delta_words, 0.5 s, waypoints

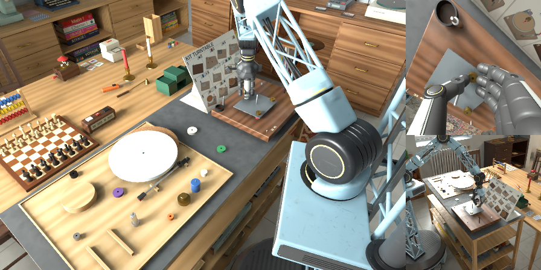R 206 789 1174, 5 100 -5, 7 4 100, 13, tips 0 -19 177, 30 16 178, 0 17 179, -30 17 179. Base. Camera 1709, -1 67 74, 100 1 0

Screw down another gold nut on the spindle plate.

R right 1 down 5 near 1 tipaway 3 cw 56 tipright 3 close 12t500504497i500500500m500498498r500500500 B500500500
